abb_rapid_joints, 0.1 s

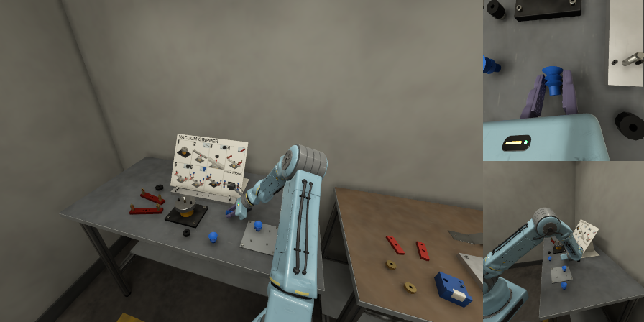R joints 58 49 24 103 38 51 35, 547 -225 31, 51 59 -63, 74 -67 -3, 27. Torso joints 501. Base. Camera 11 129 664, 68 -54 -50, -62 -79 0
MoveAbsJ [57.9,49.4,24.4,103.5,38.3,51.0,35.2], vmax, fine, tool0;
g_MoveTo 27.2;
Set_torso [500.9];
Set_base [0.0,0.0,0.0];

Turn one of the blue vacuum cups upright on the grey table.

MoveAbsJ [61.6,53.2,28.2,102.9,40.4,52.7,29.0], vmax, fine, tool0;
g_MoveTo 25.1;
